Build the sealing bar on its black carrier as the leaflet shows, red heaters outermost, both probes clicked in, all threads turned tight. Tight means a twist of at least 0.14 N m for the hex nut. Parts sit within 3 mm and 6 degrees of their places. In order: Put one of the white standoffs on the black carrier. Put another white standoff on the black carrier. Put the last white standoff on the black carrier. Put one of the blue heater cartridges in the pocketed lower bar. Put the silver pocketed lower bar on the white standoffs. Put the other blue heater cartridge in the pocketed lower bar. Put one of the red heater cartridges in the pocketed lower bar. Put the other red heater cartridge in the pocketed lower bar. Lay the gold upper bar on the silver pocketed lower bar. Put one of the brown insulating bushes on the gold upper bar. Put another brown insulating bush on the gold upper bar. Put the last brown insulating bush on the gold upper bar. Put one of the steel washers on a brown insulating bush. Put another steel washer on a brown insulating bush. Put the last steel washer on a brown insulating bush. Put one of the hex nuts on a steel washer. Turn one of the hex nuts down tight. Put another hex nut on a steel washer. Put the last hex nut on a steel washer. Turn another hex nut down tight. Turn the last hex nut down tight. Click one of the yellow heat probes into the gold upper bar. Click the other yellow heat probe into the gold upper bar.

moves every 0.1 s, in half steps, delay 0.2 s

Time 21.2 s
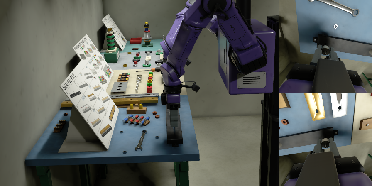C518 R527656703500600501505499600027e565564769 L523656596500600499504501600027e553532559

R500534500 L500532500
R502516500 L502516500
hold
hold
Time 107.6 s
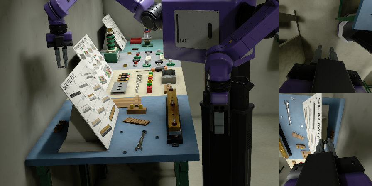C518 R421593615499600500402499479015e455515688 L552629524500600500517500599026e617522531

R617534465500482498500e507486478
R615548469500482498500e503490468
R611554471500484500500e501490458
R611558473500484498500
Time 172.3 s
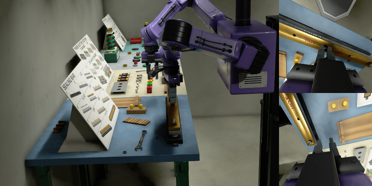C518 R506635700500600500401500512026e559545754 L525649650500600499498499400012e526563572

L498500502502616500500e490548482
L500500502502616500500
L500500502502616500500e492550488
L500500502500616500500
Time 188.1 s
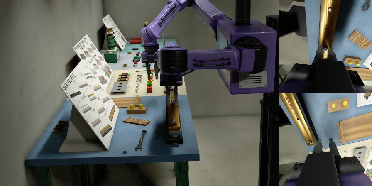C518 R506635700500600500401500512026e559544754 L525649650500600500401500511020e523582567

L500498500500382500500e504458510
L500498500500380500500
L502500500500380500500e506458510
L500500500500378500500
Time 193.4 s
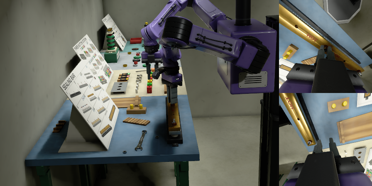C518 R506635700500600500401500512026e559545754 L525649650500600499526499404012e526563572

L498500500500622500500
L498500502500622500500e490550486
L500500502500622500500
L500500502500620500500e494548488
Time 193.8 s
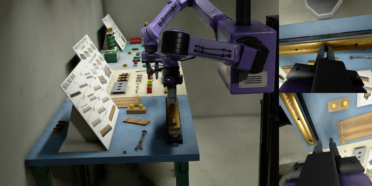C518 R506635700500600500401500512026e559544754 L525649649500600500457499410012e524570570

L500500502500620500500
L500500502500620500500
L500500502500596500500e498536496
L500500502500554500500
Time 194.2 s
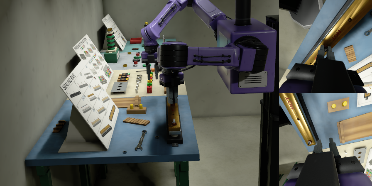C518 R506635700500600500401500512026e559544754 L525649649499600500402499478012e523580567

hold
hold
hold
L500500502500500498510
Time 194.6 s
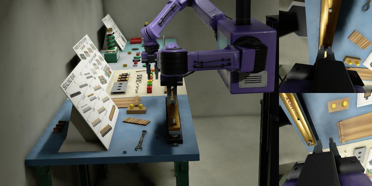C518 R506635699500600500401500512026e559544754 L525649649499600500401499511012e523583567

L500500502500500498508
hold
hold
L502500500502478500500
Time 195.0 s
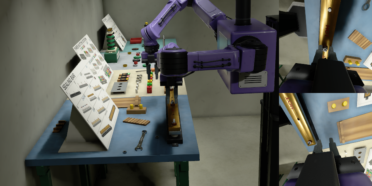C518 R506635700500600500401500512026e559544754 L525649650500600500401500512020e523583567

L502500500500442500500
L500498500500412500500
L500498500500398500500e504462506
L500500500500396500500
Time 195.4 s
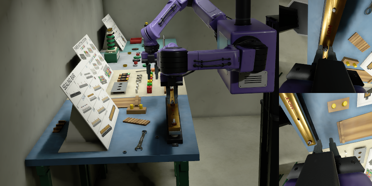C518 R506635700500600500401500512026e559544754 L525650650500600500400500496020e523582567

L500500500500396500500e504468508
L500498500500394500500
L500500500500394500500e506462510
L500500500500396500500
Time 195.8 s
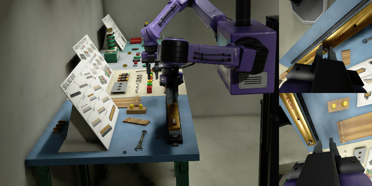C518 R506635700500600500401500512026e560545754 L525649650500600500425500434020e523574568

L500500500500396500500e508462512
L500498500500396500500
L502498498500396500500e510464514
L500500500500416500500
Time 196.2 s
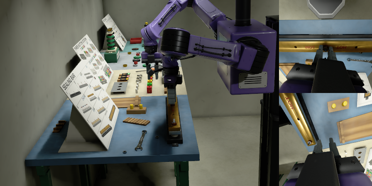C518 R506635700500600500401500512026e559545754 L525650650500600500494500400020e525565571

L500500500500454500500
hold
L500498500500498500500
hold
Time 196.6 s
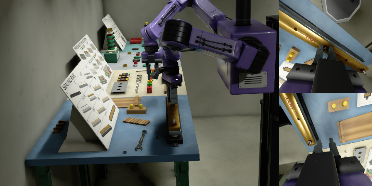C518 R506635700500600500401500512026e559545754 L525649650500600500540500408020e527561573

L500500500500500500486
hold
hold
hold
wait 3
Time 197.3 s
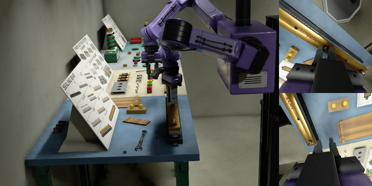C518 R506635700500600500401500512026e559545754 L525649650500600500540500408020e527561573

hold
L500500500500522500500
L500500500500562500500e492526490
L500500500500594500500
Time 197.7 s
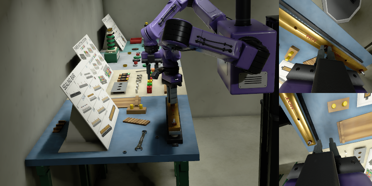C518 R506635700500600500401500512026e559545754 L525649650500600500536500407012e526561573

L500500500500608500500e488544486
L500500500500588500500
L500500500500550500500
hold
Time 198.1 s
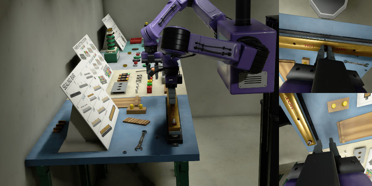C518 R506635700500600500401500512026e559544754 L525650650500600500475500403012e524568570

hold
hold
L500498500500538500500
L500498500500576500500e494534490
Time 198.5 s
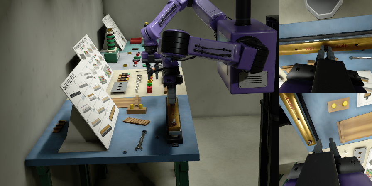C518 R506635700500600500401500512026e559544754 L525650650500600500468500405012e524569570

L500498500500598500500
L500498500500596500500
L500498500500566500500
hold
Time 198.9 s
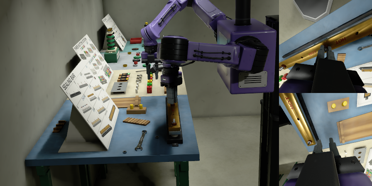C518 R506635700500600500401500512026e559544754 L525650650500600500429500430012e523573569

hold
L500498500500504500500
hold
hold
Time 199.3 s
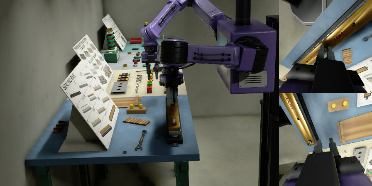C518 R506635700500600500401500512026e559544754 L525650650500600500416500446012e523576568

hold
L500498500500500500510
hold
hold
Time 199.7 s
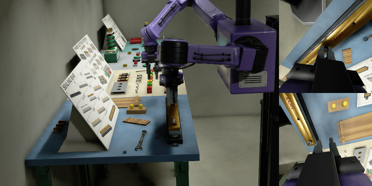C518 R506635700500600500401500512026e559544754 L525650650500600500416500446013e523576568

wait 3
L500488498
L500478498
Re497528520 L500480498
Re493552536
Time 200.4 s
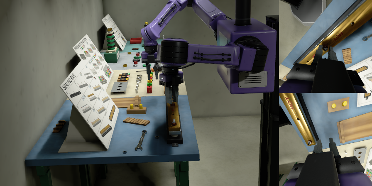C518 R506635700500600500401500512026e559544754 L525648649500600500416500446022e523575568

Re491568544
Re491568538
Re491568534
Re491566528
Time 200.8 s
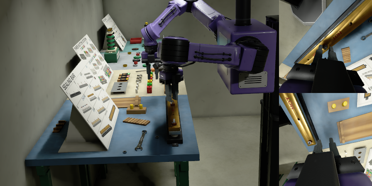C518 R506635700500600500401500512026e558552759 L525646649500600500416500446022e524574567

Re493564524
Re492562518
R500500498e492556514 L498498500500500500504
R500502488e488528500 L492486492500498500500
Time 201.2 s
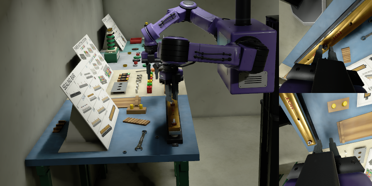C518 R506635700500600500401500512026e556568766 L525646649500600500416500446022e524574567

R499506472 L483474478500492500500
R499510442 L467480457500484500500e515494456
R500514414 L450492435500474500500e520502437
R499520392 L436508420500468500500e524512431
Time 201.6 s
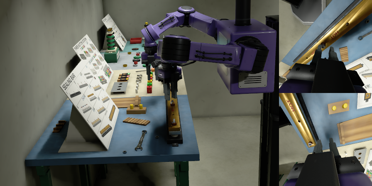C518 R506636696500600500401500513026e554571765 L523643647500600500418500443026e524572566

R499522382 L428512410500464500500e530512427
R499522378 L426516406500462500500e532512433
R499522378 L426514404500462500500e534516435
R499522378 L428514404498462500500
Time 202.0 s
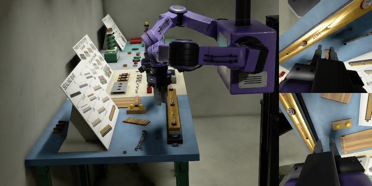C518 R506640673501600501401500512026e539568748 L509645629500600500434500425026e531574550

R499522376e451504395 L429516402498462500500
R499522376e457514389 L431516400498462502500
R499522376e467514389 L435516400500462502500
R499522378e475518387 L437516398500464500500
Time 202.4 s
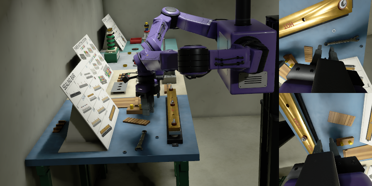C518 R506644653501600501401501512026e531568733 L497647613500600500452500412026e536577542

R499522378e483524386 L439514398500464500500
R499522378e493526386 L439514396498462500500
R499522378e503528386 L441516399498462502500
R499524382e509542388 L450520411498466502500
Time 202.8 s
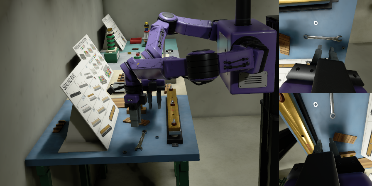C518 R506648629501600501401501512026e525572710 L485650593500600501475501403026e542579534

R499532390e515554392 L460526429500472502500
R498550420e516556418 L473542453500482500500
R499564450 L483556472
R497560478 L492554490
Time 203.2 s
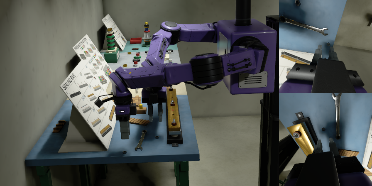C518 R506655606501600501401501512026e528582684 L475656576500600500498500400026e544582532

R498546494 L496540498
R498524500 L500522502e500514500
hold
hold
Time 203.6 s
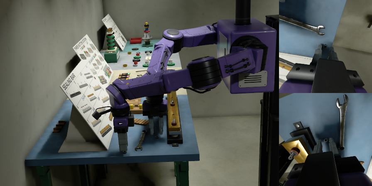C518 R506665603501600500401500512026e529588680 L474665574500600500498500400026e543585533

L500498500
hold
R500500502
hold
R500508502500498500500 L502506500500498500500
R500514502500494500500 L502514502
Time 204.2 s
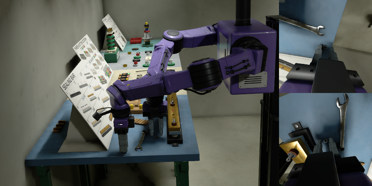C518 R505665603500600500401500512026e529588680 L474665574500600500498500400026e543586533

R502520502500492500500 L502520502
R502518502500494500500 L500518500500498502500
R500512502 L500512500
hold
